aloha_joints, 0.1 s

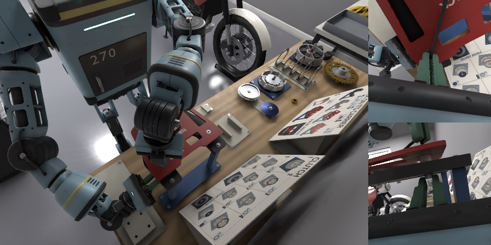R joints 59 28 -72 51 7 80 55, 520 -111 167, 4 90 43, 100 -6 1, 12. L joints 106 -15 -91 43 95 -92 -167, 521 -105 253, 1 0 -100, 70 72 0, 4. Torso joints 504. Base. Camera 717 -216 771, -42 39 -82, 63 77 5
[1.847, -0.254, -1.588, 0.750, 1.655, -1.599, -2.910, 0.04, 1.022, 0.484, -1.253, 0.888, 0.124, 1.395, 0.954, 0.11, 0.504, 0.000, 0.000, 0.000]

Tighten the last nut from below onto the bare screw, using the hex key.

[1.847, -0.254, -1.588, 0.750, 1.655, -1.599, -2.909, 0.00, 1.023, 0.483, -1.253, 0.885, 0.125, 1.399, 0.957, 0.00, 0.504, 0.000, 0.000, 0.000]
